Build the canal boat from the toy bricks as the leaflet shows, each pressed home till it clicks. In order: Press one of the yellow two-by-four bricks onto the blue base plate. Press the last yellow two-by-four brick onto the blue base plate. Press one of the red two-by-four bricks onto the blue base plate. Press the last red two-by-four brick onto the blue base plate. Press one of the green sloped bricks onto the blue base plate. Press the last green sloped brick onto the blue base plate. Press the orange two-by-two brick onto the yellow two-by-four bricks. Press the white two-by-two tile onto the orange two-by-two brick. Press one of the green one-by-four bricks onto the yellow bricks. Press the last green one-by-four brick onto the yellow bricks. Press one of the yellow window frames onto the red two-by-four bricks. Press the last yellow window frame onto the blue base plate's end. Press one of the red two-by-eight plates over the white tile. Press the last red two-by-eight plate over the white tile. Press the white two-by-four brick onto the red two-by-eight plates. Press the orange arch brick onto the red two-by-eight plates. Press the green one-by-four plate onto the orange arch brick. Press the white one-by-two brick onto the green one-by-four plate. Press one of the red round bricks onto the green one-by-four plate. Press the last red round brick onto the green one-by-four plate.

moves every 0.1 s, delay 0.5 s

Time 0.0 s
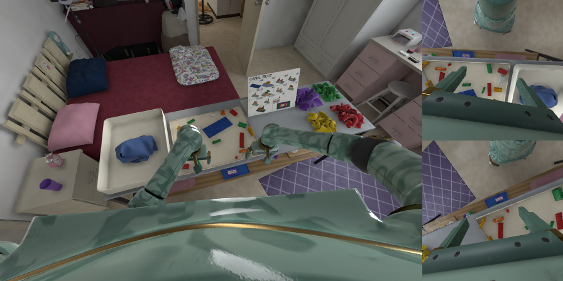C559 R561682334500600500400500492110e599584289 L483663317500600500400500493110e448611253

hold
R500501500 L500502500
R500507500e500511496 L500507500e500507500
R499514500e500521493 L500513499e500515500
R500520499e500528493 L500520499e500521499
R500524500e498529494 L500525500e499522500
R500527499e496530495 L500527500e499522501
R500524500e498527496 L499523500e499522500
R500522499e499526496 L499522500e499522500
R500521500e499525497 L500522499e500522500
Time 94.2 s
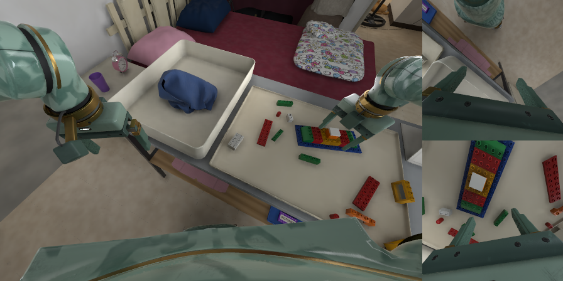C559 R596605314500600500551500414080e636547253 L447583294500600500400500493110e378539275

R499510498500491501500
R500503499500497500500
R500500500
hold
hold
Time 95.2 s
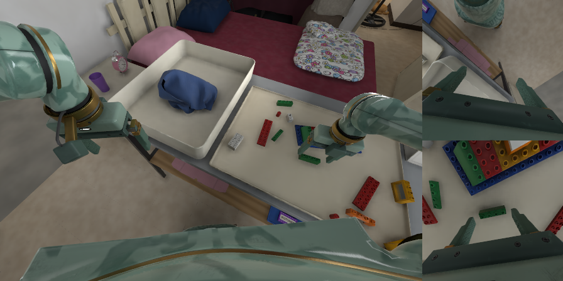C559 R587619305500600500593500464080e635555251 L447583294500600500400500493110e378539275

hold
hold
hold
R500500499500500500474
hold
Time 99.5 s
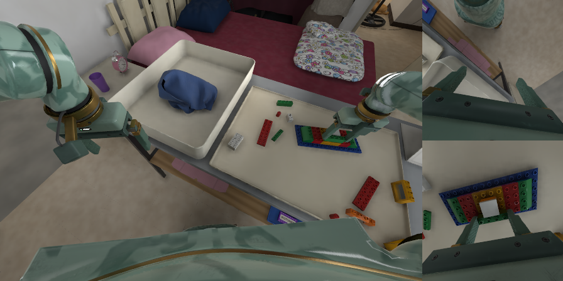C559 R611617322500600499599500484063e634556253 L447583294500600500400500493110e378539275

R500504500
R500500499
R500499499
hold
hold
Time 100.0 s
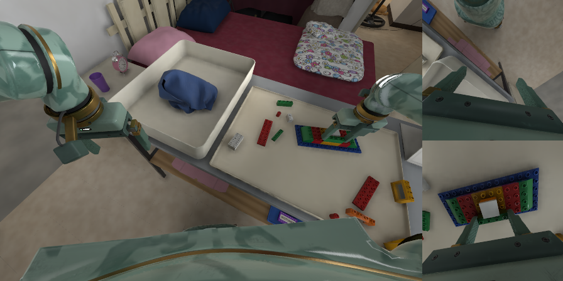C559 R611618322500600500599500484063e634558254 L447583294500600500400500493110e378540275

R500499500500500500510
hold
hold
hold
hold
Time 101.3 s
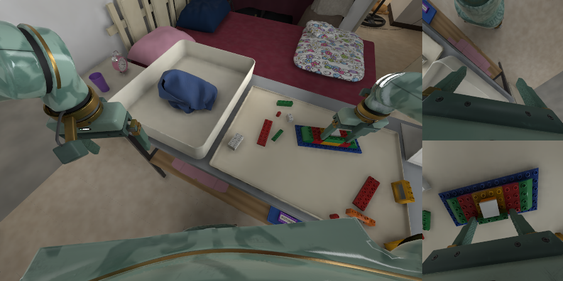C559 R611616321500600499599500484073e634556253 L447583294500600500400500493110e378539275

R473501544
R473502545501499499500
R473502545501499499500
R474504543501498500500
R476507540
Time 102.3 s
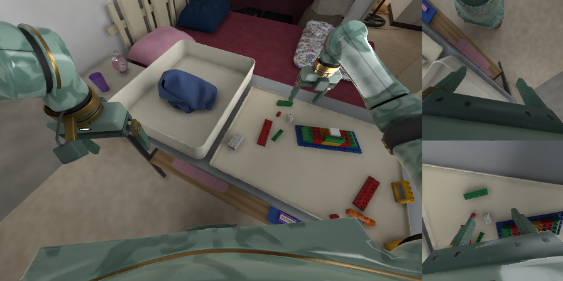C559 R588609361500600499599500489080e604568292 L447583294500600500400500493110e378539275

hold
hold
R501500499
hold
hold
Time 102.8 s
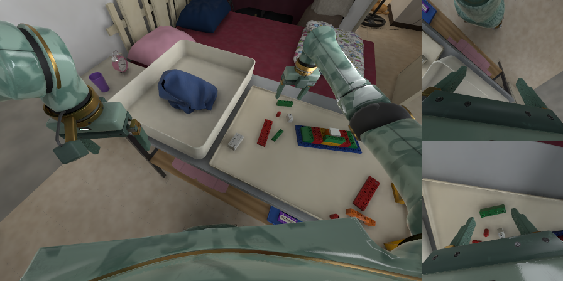C559 R582618372500600500599500490080e591568300 L447583294500600500400500493110e378539275

hold
R500508498
R500515497
R500514498
R501507500
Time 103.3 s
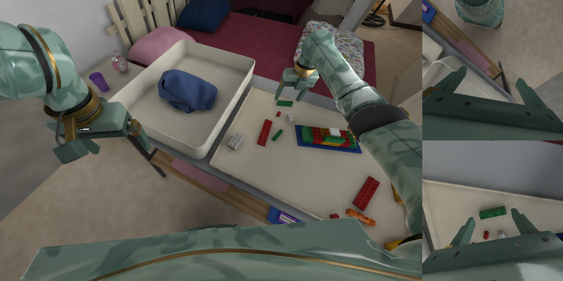C559 R582619372500600500599500489080e591569300 L447583294500600500400500493110e378539275

hold
R500500499
hold
R500500499500500500474
hold
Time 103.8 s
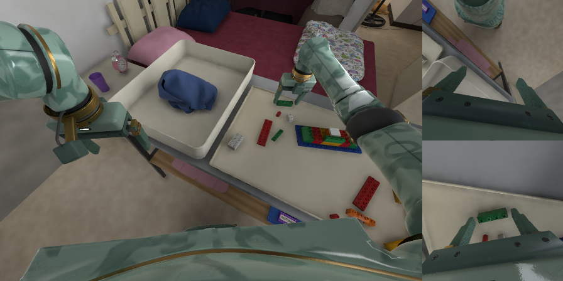C559 R582624371500600500599500489080e591570299 L447583294500600500400500493110e378539275

hold
R500499500
hold
hold
hold
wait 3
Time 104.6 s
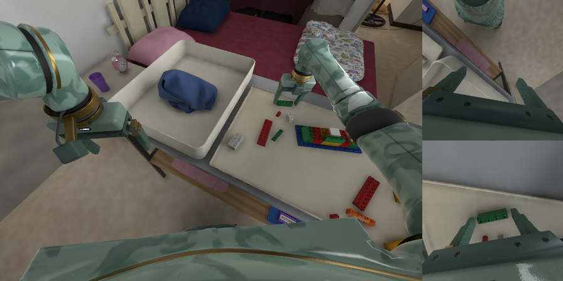C559 R582624371500600500599500489080e591571299 L447583294500600500400500493110e378539275

R501485499
R503470497
R508460489500501501500
R515460480
R525472469499501500500
R531486461499502500500
R534496458
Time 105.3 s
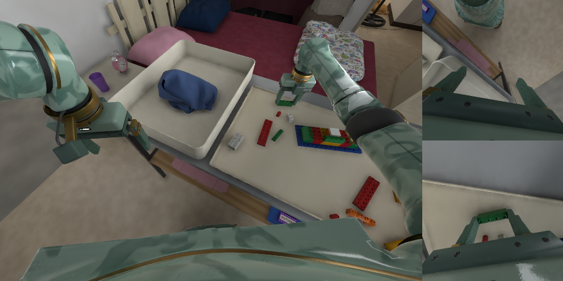C559 R582622371501600500599500490063e591570299 L447583294500600500400500493110e378539275

R534498457499501501500
R534500457
R533500459499502500500
R529502464e526491464
R524504470e519493469
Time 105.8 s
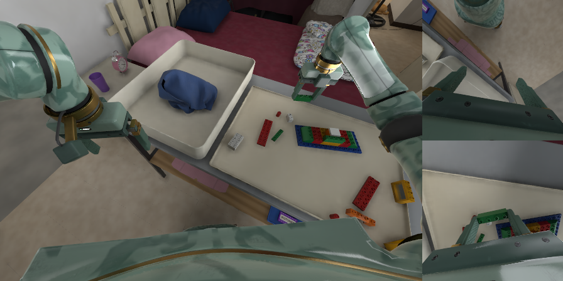C559 R591607359501600501599499488063e607568290 L447583294500600500400500493110e378539275

R516508480
R509510489
R503508496
hold
R500500499
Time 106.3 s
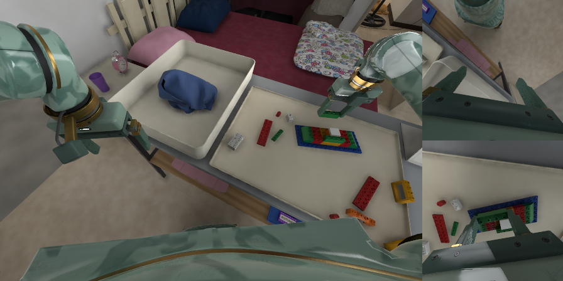C559 R609607337501600501599500485063e627564266 L447583294500600500400500493110e378539275

hold
hold
hold
R500501499500501501500
R500504499
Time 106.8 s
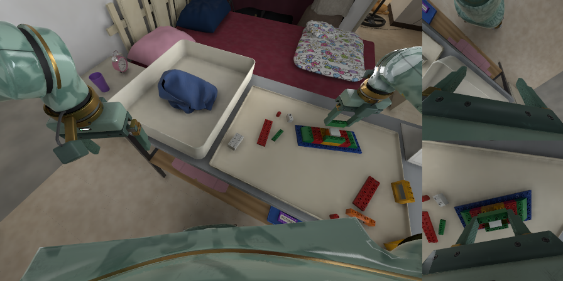C559 R613610333500600500599500485063e628564263 L447583294500600500400500493110e378539275

R500507499
R500510499
R500512499
R500512499
R500508499
R500504499
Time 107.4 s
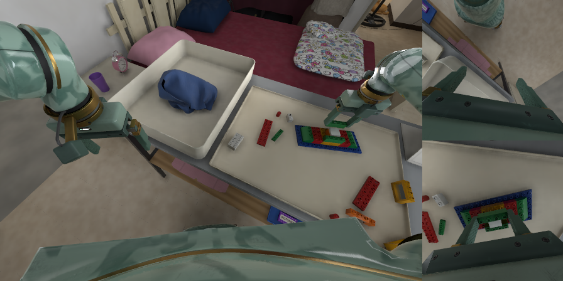C559 R613611333500600500599500484063e628564262 L447583294500600500400500493110e378539275

hold
hold
hold
hold
hold
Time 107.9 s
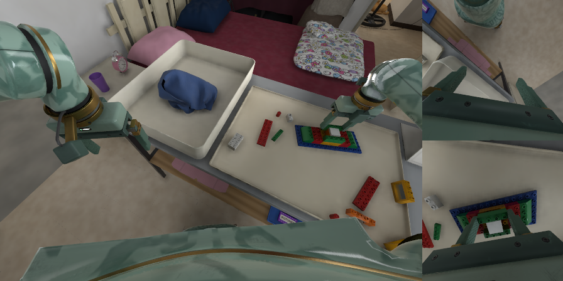C559 R613617332500600500599501484063e628567261 L447583294500600500400500493110e378539275

R500503500
R500506500
R500509500
R500512500500500500500
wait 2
R500505500
R500500499
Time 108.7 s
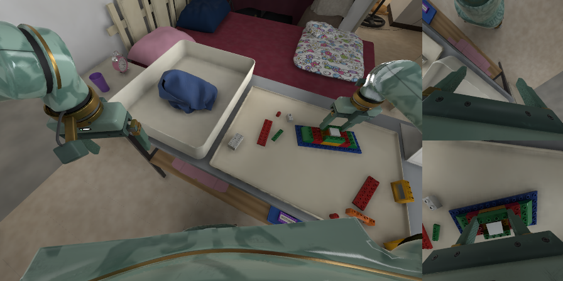C559 R613618333500600501599500484063e628567262 L447583294500600500400500493110e378540275

R500499499
hold
hold
R500499500
R500499500500500500510
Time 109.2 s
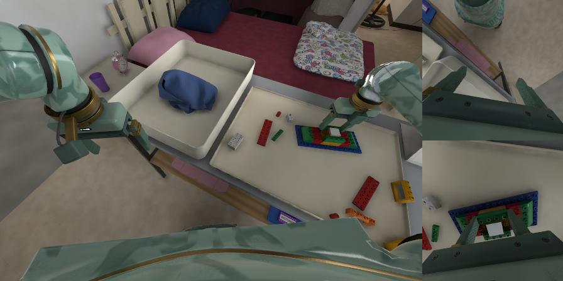C559 R613618333500600501599500484063e627567261 L447583294500600500400500493110e378540275

hold
hold
hold
hold
hold
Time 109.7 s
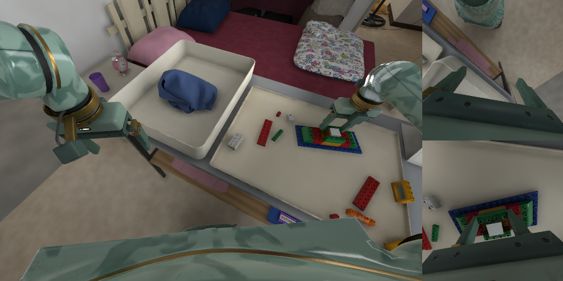C559 R613618332500600500599500484065e627567261 L447583294500600500400500493110e378539275

R500486500500501500500
R502473497500504500500
R510474484500515500500
R519485470500527500507
R524493463500532500500
R522498462499532500500
R521500463499532500500e505402484
R523499462500533500500e494412490
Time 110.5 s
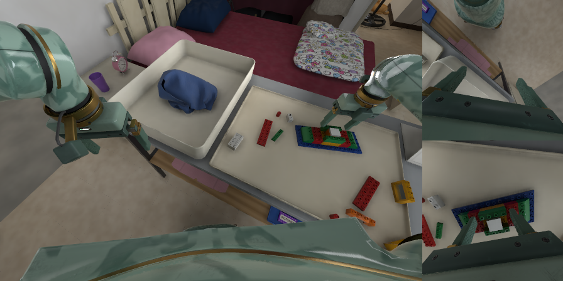C559 R613612332500600501598500482073e629564261 L447583294500600500400500493110e378539275

R528498460501535500500
R528499458500535500500
R526500459500535500500
R525501459499535500500
R524501460499534500500
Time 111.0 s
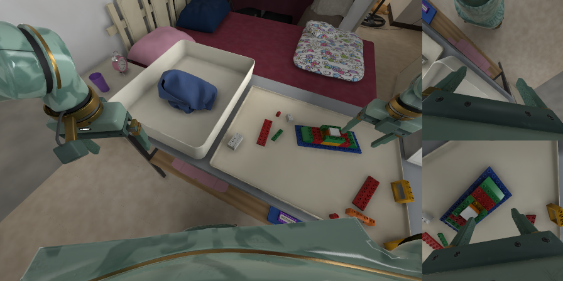C559 R624609313501600500572500430080e636521247 L447583294500600500400500493110e378540275

R524501460500533500500
R522503464500530500500
R519505469500526500500
R513509479499520500500
R507512489499514500500
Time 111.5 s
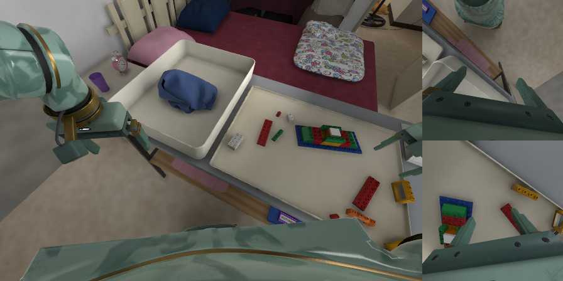C559 R637609294500600500522500402080e632505241 L447583294500600500400500493110e378539275

R502509495499507500500
hold
R500500500500500500500
hold
R500500500
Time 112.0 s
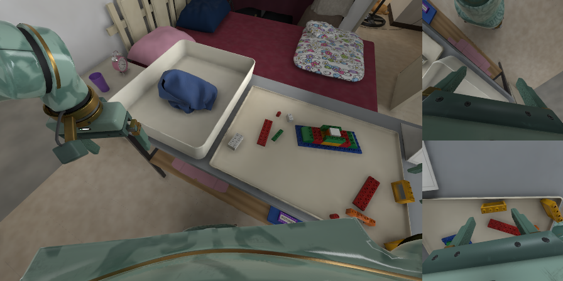C559 R647612277500600500471500404080e630500236 L447583294500600500400500493110e378539275

hold
hold
R500508501
R500517502500499500500
R500522502
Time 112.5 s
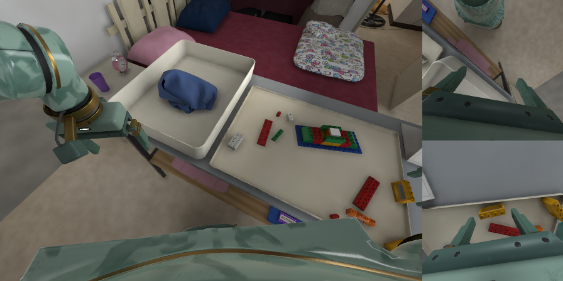C559 R648614276500600500465500406080e630501237 L447583294500600500400500493110e378539275

R500520501
R500514499
R499507499
R500502499
hold
hold
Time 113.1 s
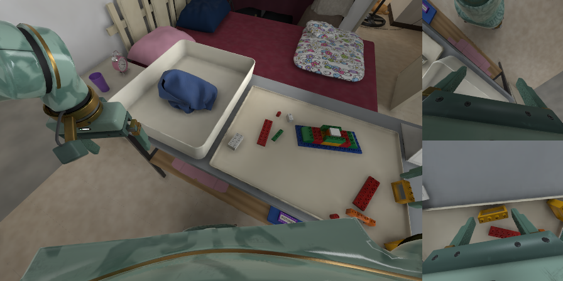C559 R648620277499600500466499406080e632505239 L447583294500600500400500493110e378539275

R500500500500500500474
hold
hold
hold
hold
hold
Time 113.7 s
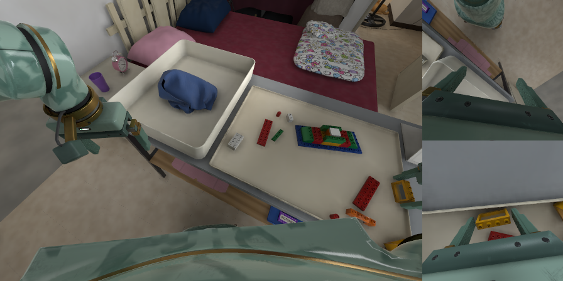C559 R648624277500600500466500406080e633508240 L447583294500600500400500493110e378539275

R500484500
R499470503500499500500e491477495
R492465516500497500500
R485471530500496500500
R480482542500495500500
R478492548500495500500
R477499550500495500500e505518525
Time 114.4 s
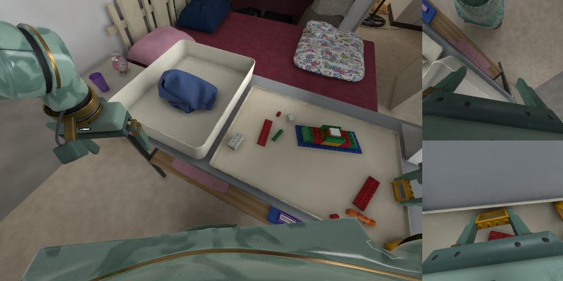C559 R648622277500600500466500406063e633507239 L447583294500600500400500493110e378539275

R477500550501495500500e505522526
R477500550501495501500e504524525
R478500548501495501500e503527526
R481502542501495500500e500523526
R484503535501496500500e495513527
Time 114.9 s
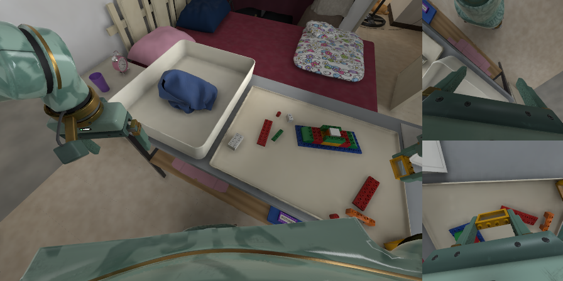C559 R639610296500600499473499404063e631505247 L447583294500600500400500493110e378539275

R489507524501497500500
R493510514
R497508505
R499502501501499500500
R500499500501499500500
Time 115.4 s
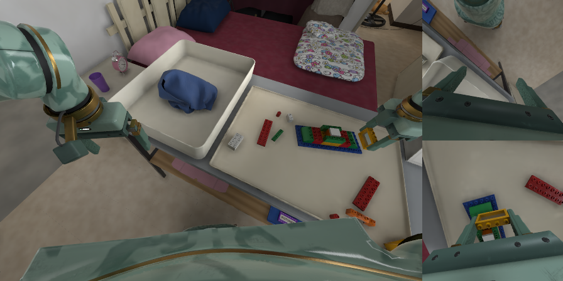C559 R629610318500600499481499402063e632515258 L447583294500600500400500493110e378539275

hold
hold
R500504500
R499508500501500500500
R499507500
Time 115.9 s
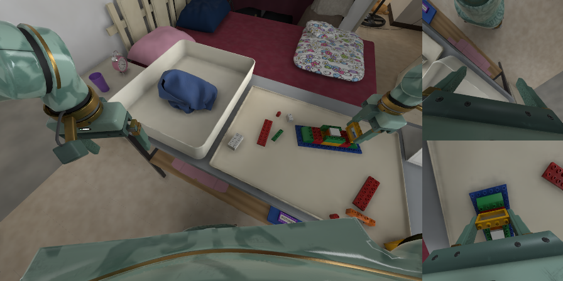C559 R626614325500600499484499401063e630517266 L447583294500600500400500493110e378539275

R499504500
hold
hold
hold
hold
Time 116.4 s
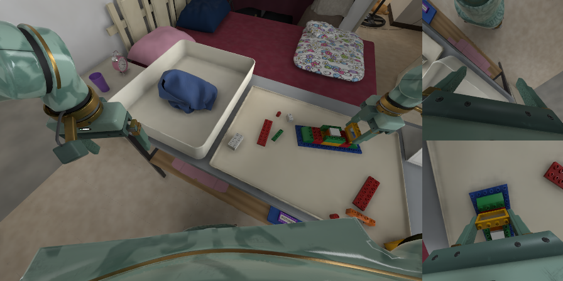C559 R625616325500600500484500401063e630518266 L447583294500600500400500493110e378539275

hold
hold
R501501499
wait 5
R500504499
R500507499
R500511499
R500513499501500501500
R501513499501500501500
hold
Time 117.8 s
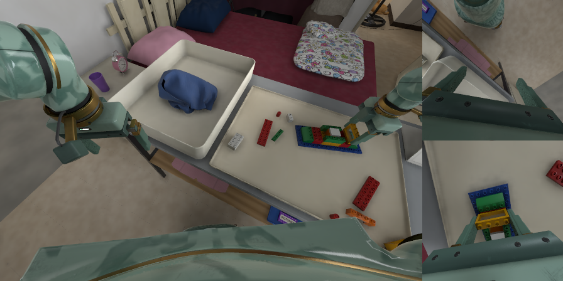C559 R626617325500600501484501401063e630518266 L447583294500600500400500493110e378539275

R501508498
R501504498
R501503499
hold
R501500499
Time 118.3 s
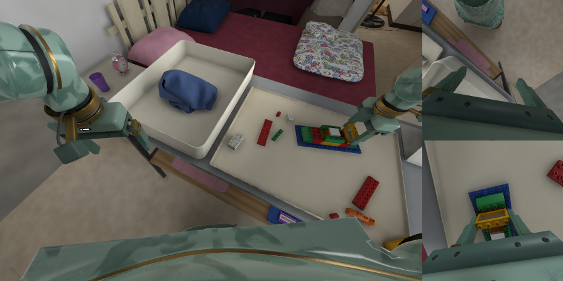C559 R626617326500600501485501401063e630519268 L447583294500600501400500493110e379540275

hold
hold
R500500499500500500510
hold
hold
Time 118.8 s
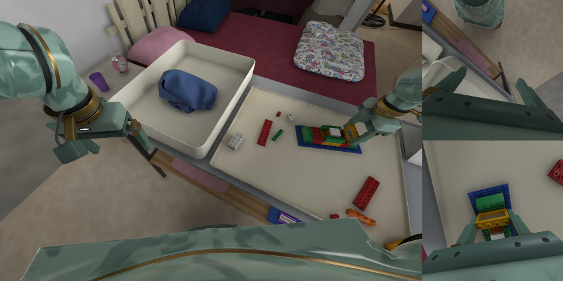C559 R625617325499600501485501401063e630519267 L447583294500600500400500493110e378539275

R500500500
hold
hold
R500485500
R500471500
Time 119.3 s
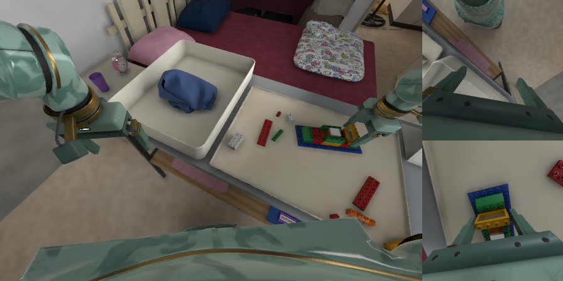C559 R625618325499600501485501401073e630519266 L447583294500600500400500493110e378539275

R500464500
R500469500499500499500
R500487500
R500505500
R500509499
hold
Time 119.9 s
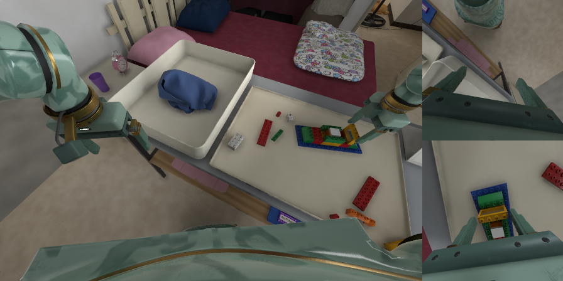C559 R626608325499600501485501401073e631516262 L447583294500600500400500493110e378539275

hold
hold
R500500500500500500460
R500500500500500500460
R500500500500500500460
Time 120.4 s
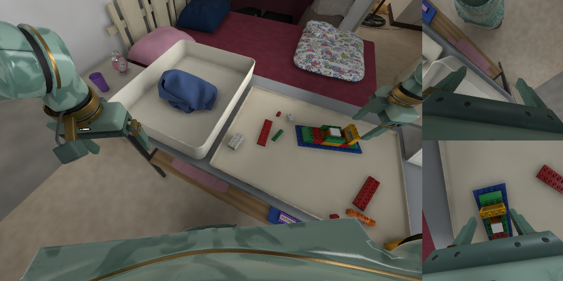C559 R625607325500600500485500401073e631515263 L447583294500600500400500493110e378539275

R500499500500500500468
hold
hold
R500502499
R500505499
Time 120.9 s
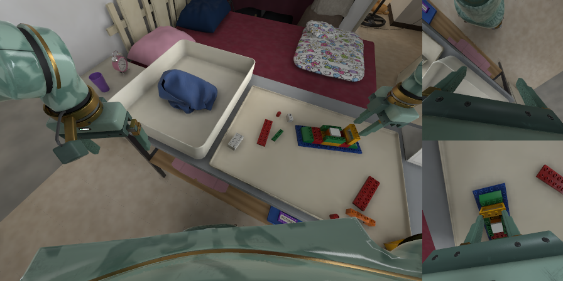C559 R625607325500600500485500401032e631515263 L447583294500600500400500493110e378539275

R500508500
R500509500
R500510499
R500510499
R500511499
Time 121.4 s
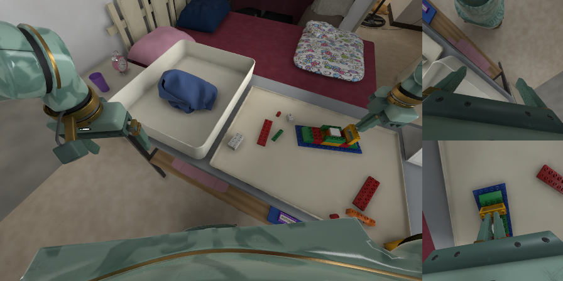C559 R626608325500600500485500401007e631515263 L447583294500600500400500493110e378539275

R500511499
hold
hold
R500507499
R500499499
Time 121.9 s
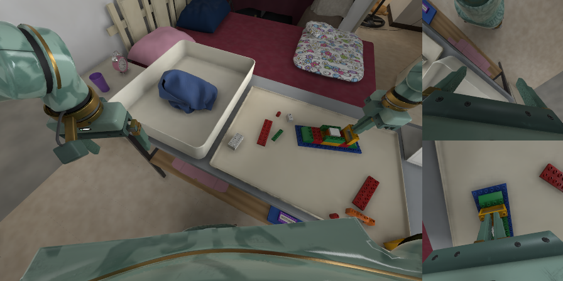C559 R626610326501600501485501401007e631517265 L447583294500600501400500493110e379540275

R500494499
R500491500
hold
R500497499
hold
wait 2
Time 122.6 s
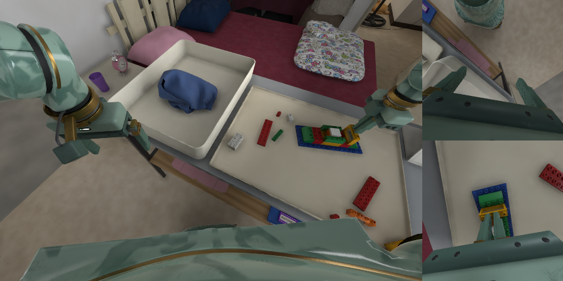C559 R625609325500600500485500401007e631516263 L447583294500600500400500493110e378539274

R500498500
R500496500
hold
hold
R500503500
R500507500
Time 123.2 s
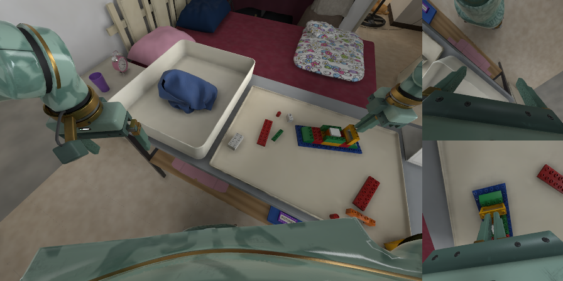C559 R626607325500600500485500401007e631515263 L447583294500600500400500493110e378539275

R500509499
R500510499
R500510500
R500510500
R500511499
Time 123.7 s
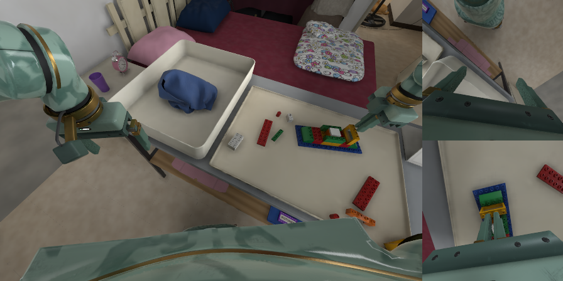C559 R626608325500600500485500401007e631515263 L447583294500600500400500493110e378539275

R501511499
hold
R501510499
R501503499
R501496499
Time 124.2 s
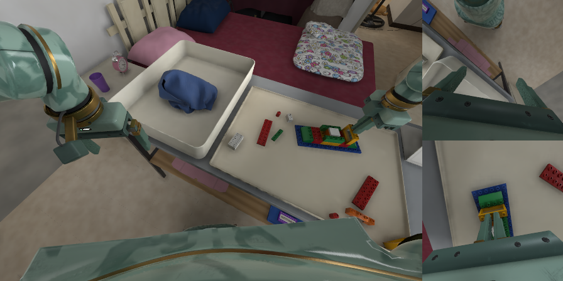C559 R626610326501600501485501401007e631517265 L447583294500600501400500493110e379540275

R500492500
R499492499
R499495499
hold
hold
hold
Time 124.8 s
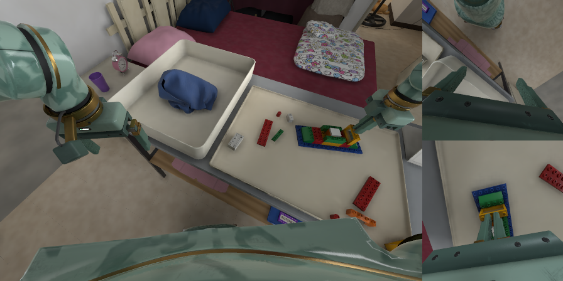C559 R626609325500600500485500401007e631516263 L447583294500600500400500493110e378539274

R500492500
R500486500e498491498
R500488500
hold
hold
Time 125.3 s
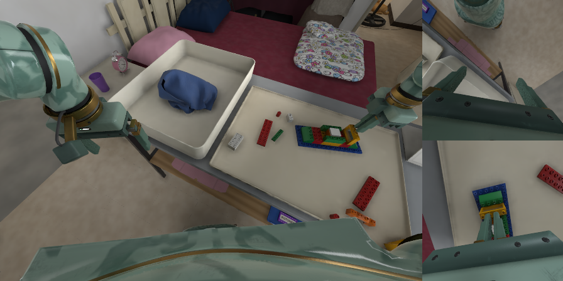C559 R626608325500600500485500401007e631516263 L447583294500600500400500493110e378539275

hold
B501504496
B502515486
B505530472
R498498499 B508544460
B510553452
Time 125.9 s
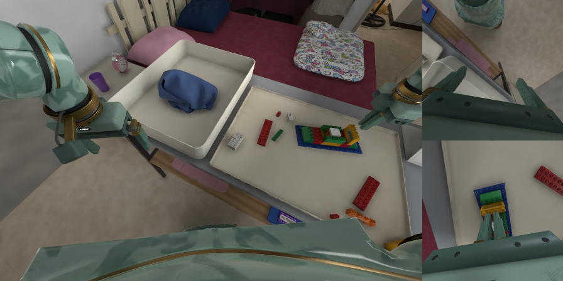C559 R626604325500600500485500401007e630513262 L447583294500600500400500493110e378539275

B511556449
B510553451
B508545458
B505532470
B503517485
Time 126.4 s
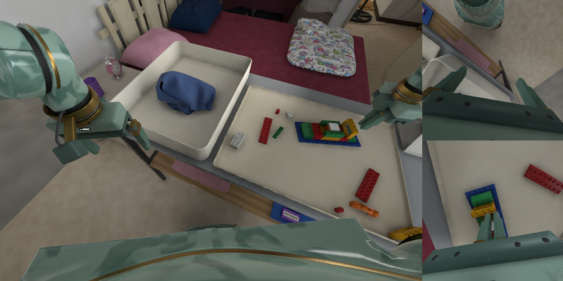C559 R626604325500600500485500401007e630513262 L447583294499600500400499493110e378539275

hold
hold
hold
hold
hold
